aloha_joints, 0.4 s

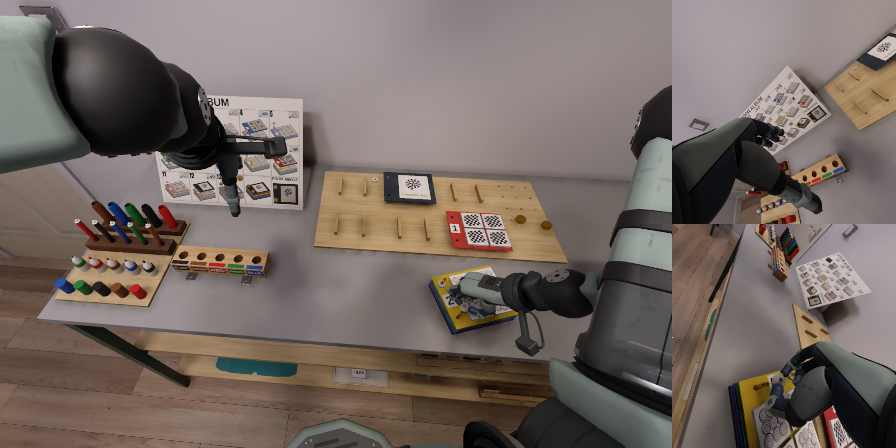R joints 132 26 -49 135 -59 5 -91, 325 -327 876, 1 0 -100, 81 58 1, 5, tips 15 26 90, 16 51 91, 6 36 56, -8 32 49. L joints 158 13 53 110 53 -19 3, 475 60 1153, 0 0 -100, -100 0 0, 81, tips 13 10 103, 18 -89 104, 3 -89 105, -11 -90 102. Torso joints 729. Base. Camera 128 -18 1457, 62 -13 -77, -21 -98 0
[2.753, 0.225, 0.927, 1.912, 0.928, -0.333, 0.053, 1.00, 0.013, 0.010, 0.103, 0.018, -0.089, 0.104, 0.003, -0.089, 0.105, -0.011, -0.090, 0.102, 2.299, 0.452, -0.849, 2.348, -1.032, 0.087, -1.582, 0.07, 0.015, 0.026, 0.090, 0.016, 0.051, 0.091, 0.006, 0.036, 0.056, -0.008, 0.032, 0.049, 0.729, 0.000, 0.000, 0.000]

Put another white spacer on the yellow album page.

[2.754, 0.225, 0.927, 1.913, 0.928, -0.333, 0.054, 1.00, 0.013, 0.010, 0.103, 0.018, -0.089, 0.104, 0.003, -0.089, 0.105, -0.011, -0.090, 0.102, 2.291, 0.452, -0.841, 2.418, -1.029, 0.204, -1.706, 0.00, 0.015, 0.028, 0.089, 0.016, 0.048, 0.089, 0.006, 0.036, 0.057, -0.008, 0.032, 0.050, 0.729, 0.000, 0.000, 0.000]
